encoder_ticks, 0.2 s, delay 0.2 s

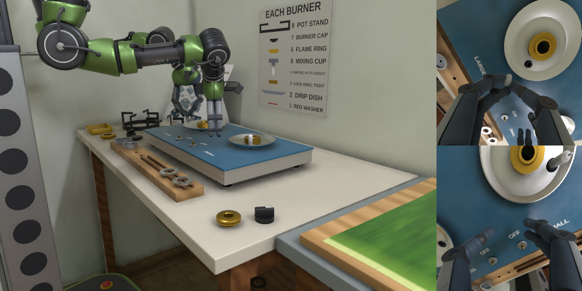R joints 30 -17 112 39 -87 101, 361 -302 921, 0 1 -100, -64 -77 0, 48, tips 0 -33 145, 12 32 147, -12 32 146. L joints -53 5 95 -14 -62 -158, 385 -150 950, -1 0 -100, 83 -56 0, 0, tips 0 8 145, 12 -14 147, -12 -3 145. Torso joints 782. Base. Camera -264 -991 1131, 65 71 -27, 73 -69 -3
2388,1857,3317,2497,1052,3195,48,0,-33,145,12,32,147,-12,32,146,1442,2101,3129,1893,1341,248,0,0,8,145,12,-14,147,-12,-3,145,782,0,0,2048

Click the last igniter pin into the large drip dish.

2389,1856,3318,2497,1052,3194,48,0,-33,145,12,32,147,-12,32,146,1480,2170,3009,1880,1396,263,0,0,2,143,12,-5,144,-12,-3,145,782,0,0,2048
